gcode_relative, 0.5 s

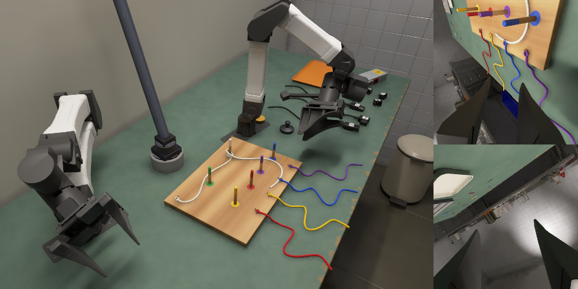R 268 -315 972, 94 8 -33, 4 94 34, 75. L 283 283 958, 29 -77 -58, 10 62 -78, 41. Camera 654 -444 1506, -56 57 -60, 71 70 0

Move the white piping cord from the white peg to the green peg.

T2 G91 G1 X3.5 Y-23.1 Z-2.5 A16.9 B-16.0 C-28.0 S31.2
